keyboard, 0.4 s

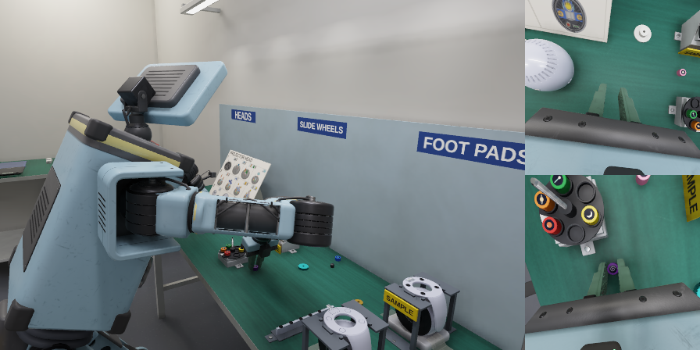R -20 560 1013, -17 94 29, 86 0 51, 19. L -195 484 1296, 45 87 21, 43 0 -90, 23. Base. Camera 578, 0 24 97, 100 -1 0

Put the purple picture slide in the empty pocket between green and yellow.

R> d5 r19 w11 e6 x6
